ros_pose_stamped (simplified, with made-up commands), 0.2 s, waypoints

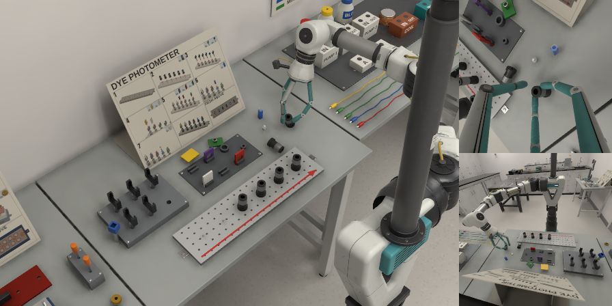R 634 -326 49, -7 34 -94, 17 -92 -34, 30, tips 0 -27 200, 16 9 200, -17 9 200. Base. Camera -278 705 1406, 51 -43 -75, -65 -76 0
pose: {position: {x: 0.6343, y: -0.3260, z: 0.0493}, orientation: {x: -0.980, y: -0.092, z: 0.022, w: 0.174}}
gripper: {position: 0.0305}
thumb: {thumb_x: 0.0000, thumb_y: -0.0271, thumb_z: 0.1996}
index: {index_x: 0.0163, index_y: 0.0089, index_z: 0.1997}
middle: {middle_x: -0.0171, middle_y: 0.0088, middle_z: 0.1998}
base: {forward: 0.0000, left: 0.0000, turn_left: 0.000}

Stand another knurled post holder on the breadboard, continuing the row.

pose: {position: {x: 0.6374, y: -0.3412, z: 0.0475}, orientation: {x: -0.949, y: -0.091, z: 0.028, w: 0.301}}
gripper: {position: 0.0159}
thumb: {thumb_x: 0.0000, thumb_y: -0.0265, thumb_z: 0.1994}
index: {index_x: 0.0127, index_y: 0.0080, index_z: 0.1985}
middle: {middle_x: -0.0132, middle_y: 0.0081, middle_z: 0.1990}
